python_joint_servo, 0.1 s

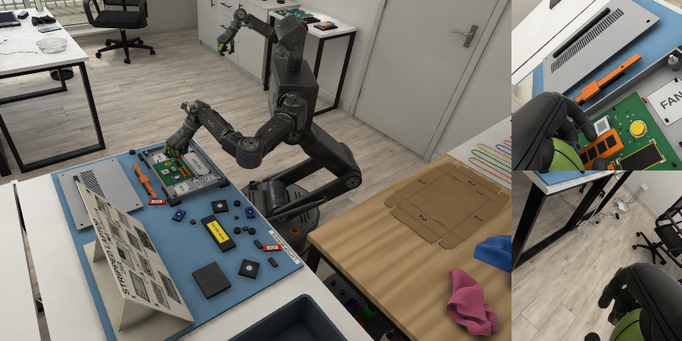R joints 93 106 -66 103 119 -87 -37, 304 -478 206, 0 0 -100, 76 64 0, 17, tips 17 24 107, 17 70 108, 7 43 74, -10 40 66, -21 39 59. L joints 83 56 -80 113 51 -94 86, 507 282 77, 0 1 -100, -85 -53 0, 10, tips 18 -29 106, 18 -64 108, 7 -45 65, -10 -42 58, -22 -41 53. Torso joints 257. Base. Camera 333 1417 954, -10 -76 -64, -99 7 7
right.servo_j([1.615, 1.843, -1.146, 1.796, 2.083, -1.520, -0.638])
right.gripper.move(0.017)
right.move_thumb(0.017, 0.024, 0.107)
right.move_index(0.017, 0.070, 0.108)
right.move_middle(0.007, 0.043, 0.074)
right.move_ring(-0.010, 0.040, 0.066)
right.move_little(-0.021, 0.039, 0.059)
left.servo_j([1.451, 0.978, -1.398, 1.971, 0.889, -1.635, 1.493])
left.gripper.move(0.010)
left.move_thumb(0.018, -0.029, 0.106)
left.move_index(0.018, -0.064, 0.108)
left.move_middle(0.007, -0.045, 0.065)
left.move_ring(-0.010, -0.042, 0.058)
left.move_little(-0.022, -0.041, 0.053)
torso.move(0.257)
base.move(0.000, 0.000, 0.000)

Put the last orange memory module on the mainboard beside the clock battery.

right.servo_j([1.616, 1.842, -1.143, 1.795, 2.084, -1.522, -0.636])
right.gripper.move(0.018)
right.move_index(0.018, 0.069, 0.108)
right.move_ring(-0.010, 0.040, 0.065)
left.servo_j([1.392, 0.935, -1.421, 1.969, 0.836, -1.590, 1.521])
left.gripper.move(0.000)
left.move_thumb(0.018, -0.031, 0.105)
left.move_index(0.018, -0.059, 0.106)
left.move_middle(0.007, -0.044, 0.065)
left.move_ring(-0.011, -0.042, 0.058)
left.move_little(-0.021, -0.041, 0.053)
